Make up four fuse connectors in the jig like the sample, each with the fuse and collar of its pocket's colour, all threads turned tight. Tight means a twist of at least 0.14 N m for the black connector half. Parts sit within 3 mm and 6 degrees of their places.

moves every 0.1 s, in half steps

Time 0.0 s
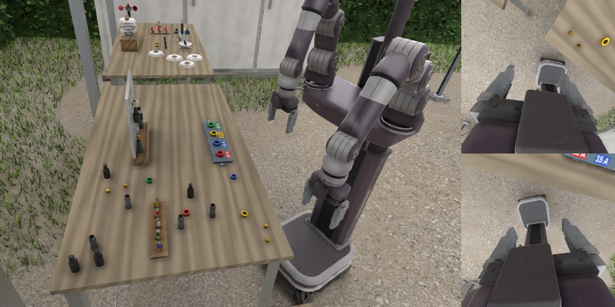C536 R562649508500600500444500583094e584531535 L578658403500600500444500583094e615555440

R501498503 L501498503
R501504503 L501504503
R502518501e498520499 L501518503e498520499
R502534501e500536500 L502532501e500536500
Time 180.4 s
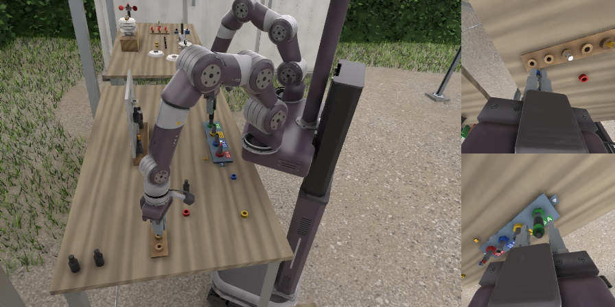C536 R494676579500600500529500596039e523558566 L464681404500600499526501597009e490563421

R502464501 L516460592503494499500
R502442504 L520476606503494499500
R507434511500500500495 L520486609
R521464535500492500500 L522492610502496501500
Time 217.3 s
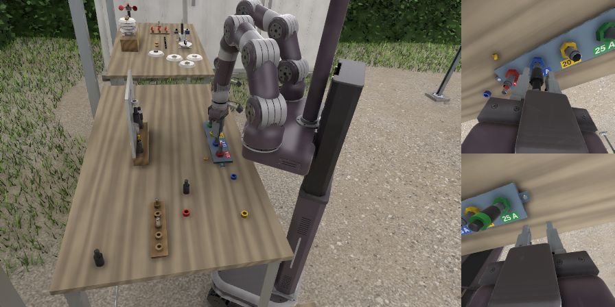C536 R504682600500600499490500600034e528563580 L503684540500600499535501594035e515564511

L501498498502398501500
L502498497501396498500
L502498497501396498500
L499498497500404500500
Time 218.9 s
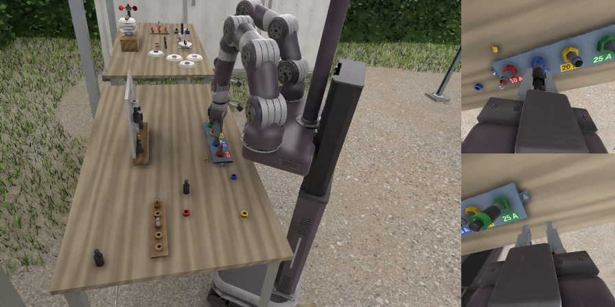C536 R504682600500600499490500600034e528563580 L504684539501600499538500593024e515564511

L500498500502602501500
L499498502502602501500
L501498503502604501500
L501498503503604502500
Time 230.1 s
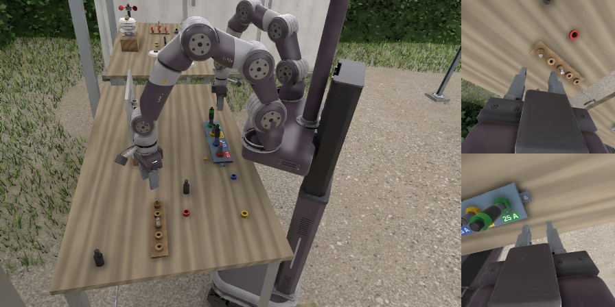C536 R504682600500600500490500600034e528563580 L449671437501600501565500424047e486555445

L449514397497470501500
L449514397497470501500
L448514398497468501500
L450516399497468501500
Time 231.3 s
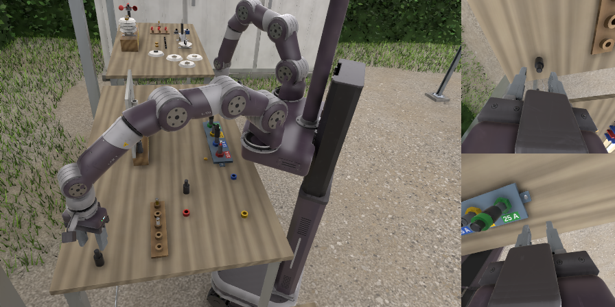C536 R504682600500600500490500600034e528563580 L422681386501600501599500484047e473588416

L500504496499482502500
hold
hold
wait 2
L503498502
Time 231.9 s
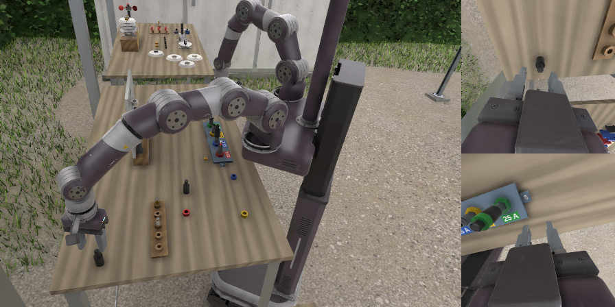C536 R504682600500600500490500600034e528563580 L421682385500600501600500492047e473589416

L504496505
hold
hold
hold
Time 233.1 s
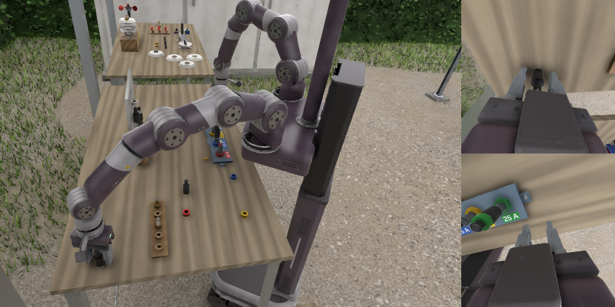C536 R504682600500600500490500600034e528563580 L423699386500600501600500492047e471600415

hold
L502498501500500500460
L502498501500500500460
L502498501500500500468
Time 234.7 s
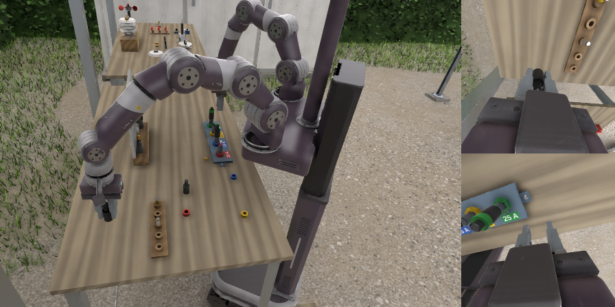C536 R504682600500600500490500600034e528563580 L431667403499600499599501513024e479567426

L548496604501464498500
L550500605503464499500
L550500605503464499500
L550500605503464499500
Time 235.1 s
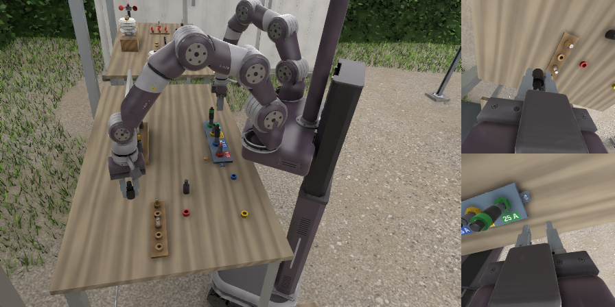C536 R504682600500600500490500600034e528563580 L441666425499600499592501538024e484557438

L550502605503462499500
L550502605503462499500
L550502605503464499500
L548502604503464499500
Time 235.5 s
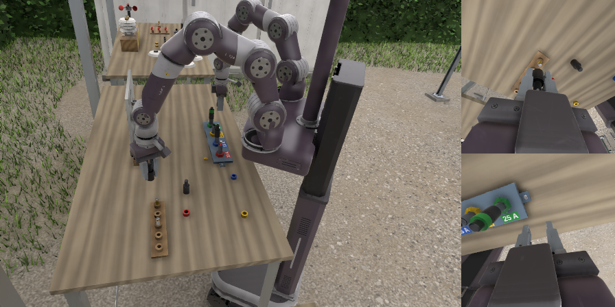C536 R504682600500600500490500600034e528563580 L451667447499600499578501562024e489552450

L548502604503464499500
L550502605503464499500
L550500605503464499500
L550500605503464499500
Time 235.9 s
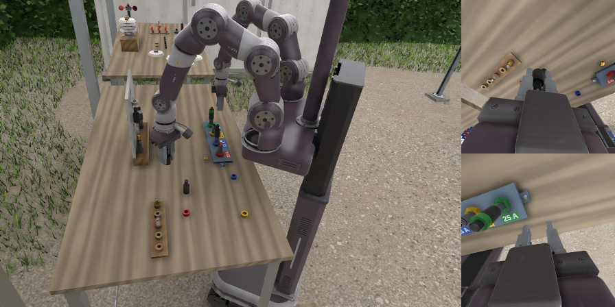C536 R504682600500600500490500600034e528563580 L461667469499600499559501581024e494549462

L548502604503464499500
L548502604503462499500
L550502605503462499500
L551502603504464498500
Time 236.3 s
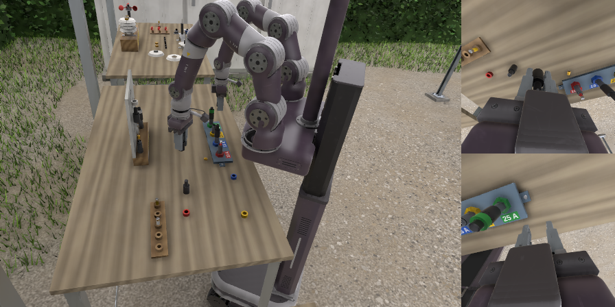C536 R504682600500600500490500600034e528563580 L471668492499600499535502594024e499548475

L551502603504464498500
L549504602503464499500
L544506592503464499500
L538508575503464499500
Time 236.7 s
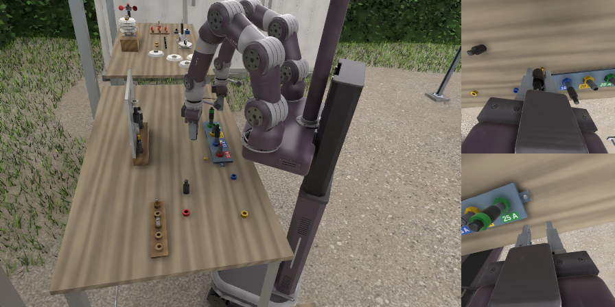C536 R504682600500600500490500600034e528563580 L480669512499600499509501600024e504550487

L526510552503464499500
L516512532503462499500
L509510517503462499500
L504506505503466499500
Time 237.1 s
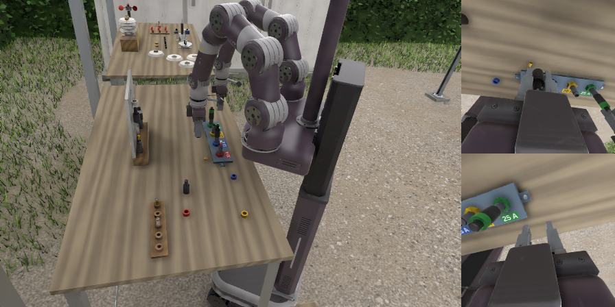C536 R504682600500600500490500600034e528563580 L483672518500600500482500598024e505553493

L503500499502480501500
L501498498
hold
hold
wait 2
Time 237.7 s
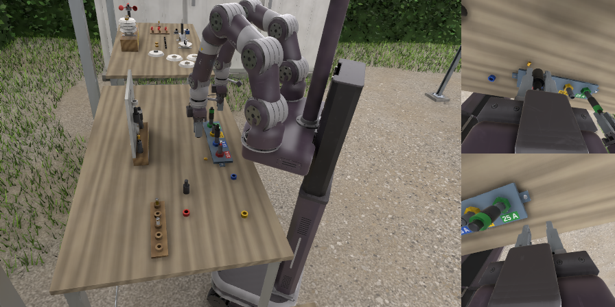C536 R504682600500600499490500600034e528563580 L483672518500600500476500597024e505553493

L500500496
L501500494
hold
hold
hold
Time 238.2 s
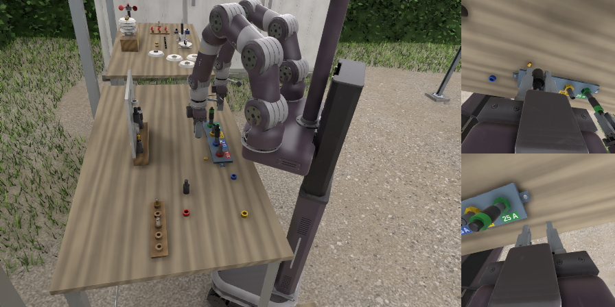C536 R504682600500600499490500600034e528563580 L483672518500600500476500597024e505553492

B499497504
B494488516
B488476532
B483463548
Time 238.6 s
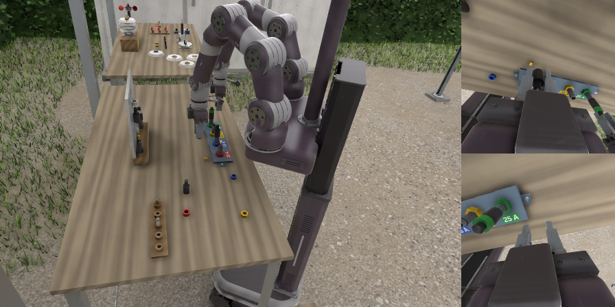C536 R502682600500600500485500599034e528563582 L485672516500600500471500596024e510553493

B480454559
B478449566
B477448568
B478450565
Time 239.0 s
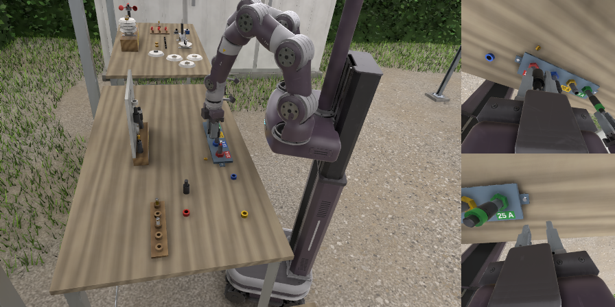C536 R500682603500600499467500594034e528563589 L499672518499600500454500589024e527553499

B481457557
B485466545
B490478529
B496491512
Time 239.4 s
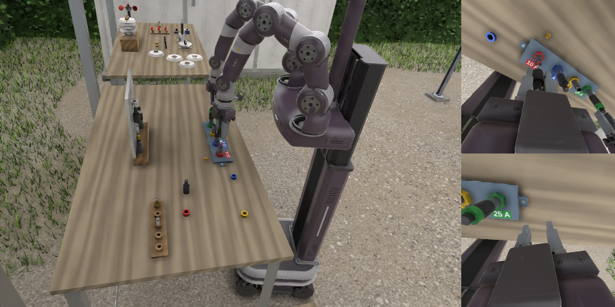C536 R497683605500600499454501589034e527563594 L508672521499600500442500582024e538553504

hold
hold
L499496495500496500500 B500499501
L499492497500492500500
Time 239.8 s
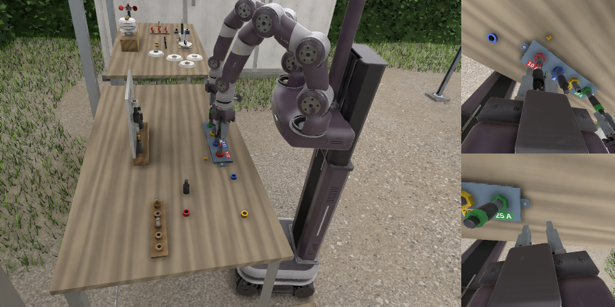C536 R496682603500600500454500589034e527563595 L508672519500600500441500581024e538553504

L501502498500492500500
L502516497500492500500
L500518496500490500500
L500512496500492500500
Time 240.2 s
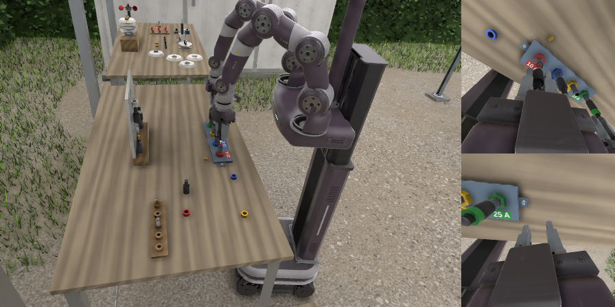C536 R497682605500600499454501589034e527563595 L508674519500600500435500576024e536554505

hold
L503500499502498501500
hold
hold
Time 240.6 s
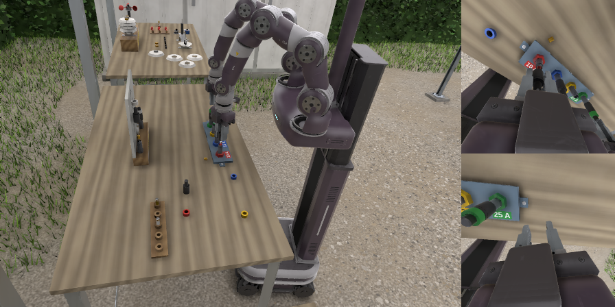C536 R497682604500600499454500589034e527563595 L507675519500600500434500575024e536555505

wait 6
L504500498
hold
hold
hold
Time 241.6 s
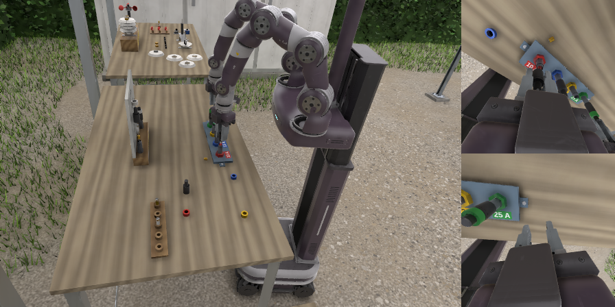C536 R497682604500600499454500589034e527563595 L508675519500600500434500575024e536555505

L501504503
L501510505
L500516504
L500518500
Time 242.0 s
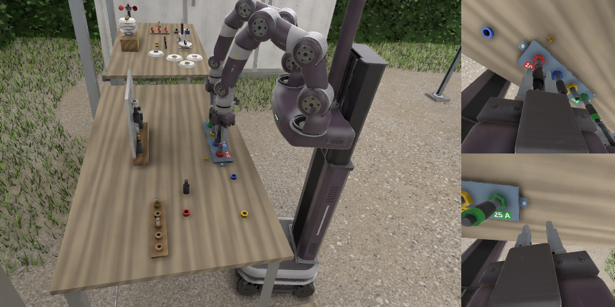C536 R497682604500600499454500589034e527563595 L507678520500600500434500575024e535557506

L501518498
L503520499
L503520499
L501518498
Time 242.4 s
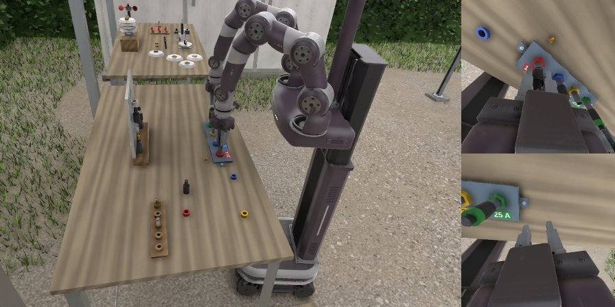C536 R497682604500600499454500589034e527563595 L507682520500600500434500575024e533560507

L501512498
L504512498500500500500
hold
hold
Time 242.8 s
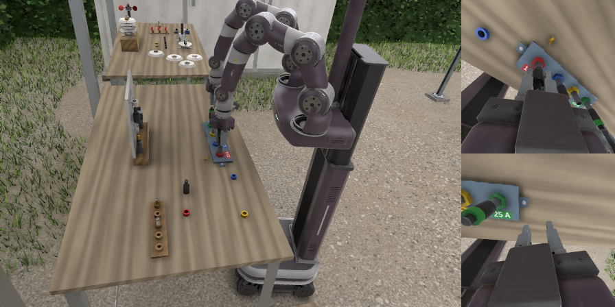C536 R497682604500600499454500589034e527563595 L507682520499600500434499575024e532560507

L504502498
L504496498
L501496498
hold
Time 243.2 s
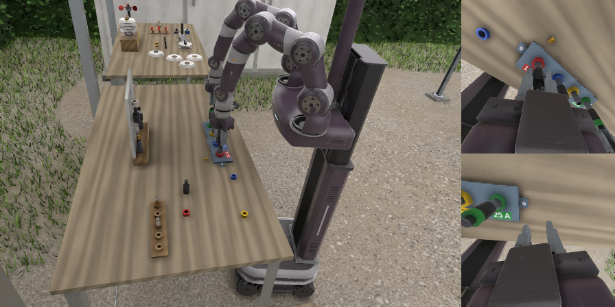C536 R497683604500600499454501589034e527563595 L507682520500600500434500575024e533560507

L501496498
L501498498
L501506498
L503514499
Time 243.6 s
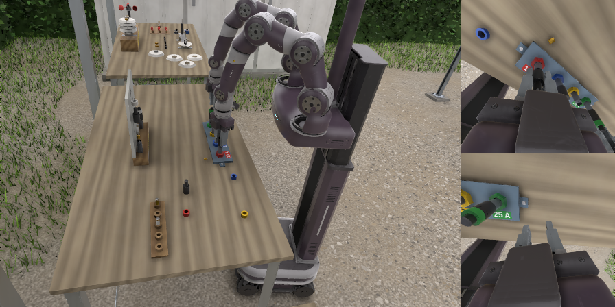C536 R497682604500600499454500589034e527563595 L507682520500600500434500575024e532560507

L503510499
hold
hold
L503504499500546500500
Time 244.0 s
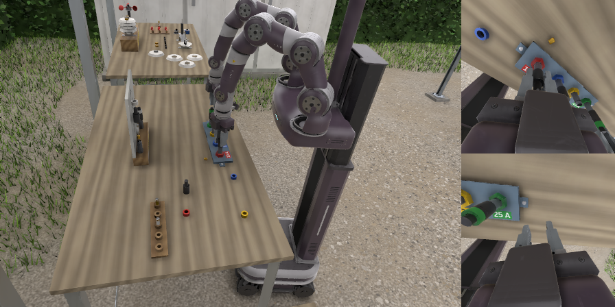C536 R497682604500600499454500589034e527563595 L507683520500600500437500577024e532561507

L503504499500592500500
L503504499500610500500
L504504498500610500500
L504504498500610500500
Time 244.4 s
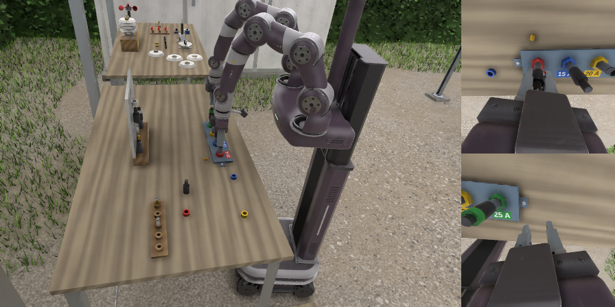C536 R497682604500600499454500589034e527563595 L507683520500600501511499599024e532561507

L505504496500612500500
L505504496497612501500
L505504496497612501500
L505504496498612499500
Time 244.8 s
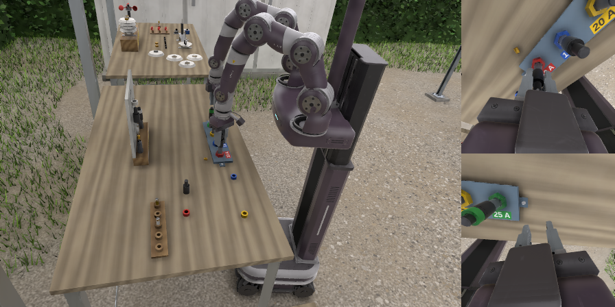C536 R497682605500600499454501589034e527563595 L507683520500600501580500560024e532561507

L505504496498612499500
L506504494497612501500
L506504494499612502500
L504504493497612501500
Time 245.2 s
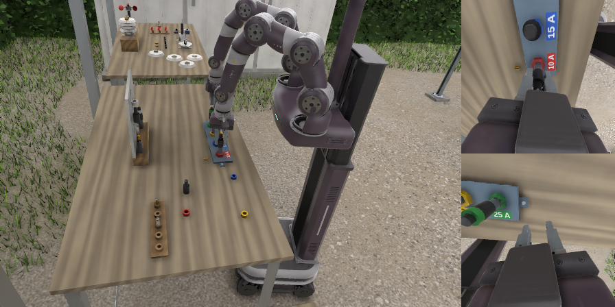C536 R497682605500600499454501589034e527563595 L507683520500600501598500482024e532561507

L503504495497612501500
L503504495498610499500
L503504495498612499500
L503504495499612502500
